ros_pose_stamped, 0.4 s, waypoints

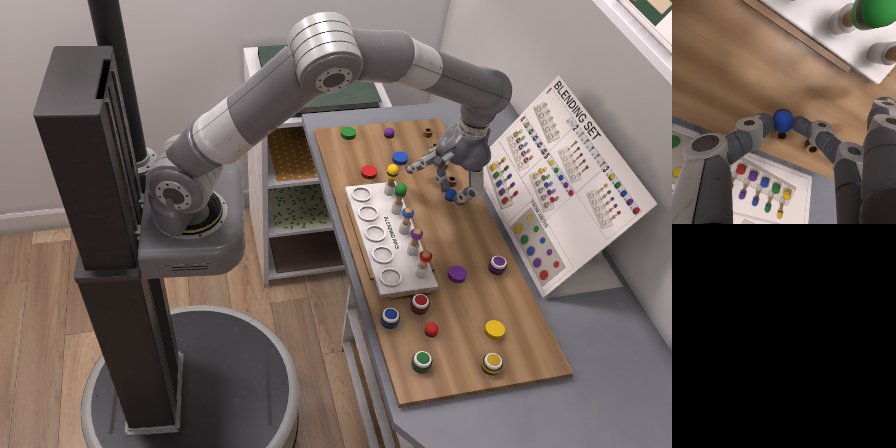R 634 82 83, -2 4 -100, -55 84 4, 20, tips 0 -24 176, 30 105 172, 0 20 178, -30 108 169. Base. Camera 179 -943 1098, 13 67 -73, 99 -12 7
pose: {position: {x: 0.6340, y: 0.0818, z: 0.0831}, orientation: {x: 0.286, y: -0.958, z: -0.021, w: 0.005}}
gripper: {position: 0.0202}
thumb: {thumb_x: 0.0000, thumb_y: -0.0239, thumb_z: 0.1759}
index: {index_x: 0.0303, index_y: 0.1050, index_z: 0.1722}
middle: {middle_x: 0.0000, middle_y: 0.0196, middle_z: 0.1780}
ring: {ring_x: -0.0303, ring_y: 0.1085, ring_z: 0.1691}
base: {forward: 0.0000, left: 0.0000, turn_left: 0.000}

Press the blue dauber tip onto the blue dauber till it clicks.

pose: {position: {x: 0.5878, y: 0.0531, z: 0.1535}, orientation: {x: 0.294, y: -0.956, z: -0.019, w: 0.005}}
gripper: {position: 0.0056}
thumb: {thumb_x: 0.0000, thumb_y: -0.0152, thumb_z: 0.1732}
index: {index_x: 0.0303, index_y: 0.1084, index_z: 0.1695}
middle: {middle_x: 0.0000, middle_y: 0.0049, middle_z: 0.1729}
ring: {ring_x: -0.0303, ring_y: 0.0972, ring_z: 0.1751}
